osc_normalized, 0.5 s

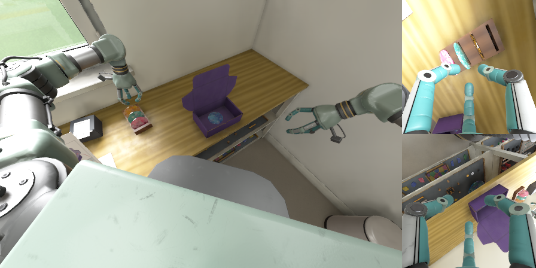R 504 -280 179, -2 58 -82, 4 82 57, 62, tips 0 -39 147, 34 20 146, -34 19 146. L 483 493 162, -14 10 -99, 61 79 -1, 37, tips 0 26 147, 23 -13 146, -23 -13 146. Base. Head 15 59. Camera 92 18 662, 49 13 -86, 26 -97 0

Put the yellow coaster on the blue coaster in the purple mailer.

[0.001, 0.003, 0.000, 0.000, 0.000, 0.000, 0.12, 0.000, 0.000, 0.000, 0.000, 0.000, 0.000, 0.000, 0.000, 0.000, 0.016, 0.099, -0.005, 0.000, 0.000, 0.000, 0.48, 0.000, 0.000, 0.000, 0.000, 0.000, 0.000, 0.000, 0.000, 0.000, 0.000, 0.000, 0.000, 0.000, 0.000]
